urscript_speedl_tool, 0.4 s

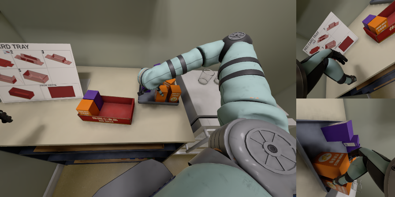R 105 397 410, 56 83 3, -5 0 100, 68, tips 13 -1 104, 18 80 105, 3 80 106. L -457 340 130, 0 100 0, 17 0 -99, 49, tips 13 -9 104, 17 -71 105, 3 -70 105. Base. Head -30 43. Camera 502, 5 76 65, 100 -7 0

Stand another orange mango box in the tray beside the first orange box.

speedl(in_tool([0.003, 0.003, 0.000, 0.00, 0.00, 0.00]), a=5) # right
rq_move(66) # right
set_thumb([0.000, 0.012, 0.000]) # right
set_index([0.000, -0.009, 0.000]) # right
set_middle([0.000, -0.011, 0.000]) # right
speedl(in_tool([0.000, 0.000, 0.000, 0.00, 0.00, 0.00]), a=5) # left
rq_move(100) # left
set_thumb([0.000, 0.000, 0.000]) # left
set_index([0.000, 0.000, 0.000]) # left
set_middle([0.000, 0.000, 0.000]) # left
set_base([0.000, 0.000, 0.000])
set_head([0.00, 0.00])
